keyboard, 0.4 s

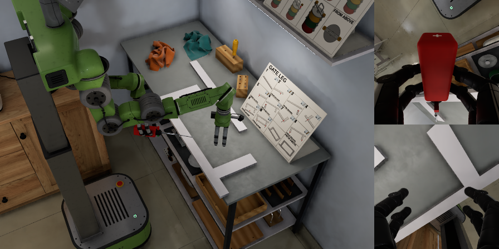R 147 1308 1162, 0 100 0, -18 0 -98, 94, tips 19 -55 147, 18 55 147, -18 55 147, -18 -55 147. L -194 1352 1224, 21 90 -38, 19 34 92, 34, tips 19 25 145, 18 -26 145, -18 -25 144, -18 25 145. Base. Camera 1463, -1 73 68, 100 1 0

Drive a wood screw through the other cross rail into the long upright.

R> d1 s1 L> d1 s1 x15 B -4 9 3.7
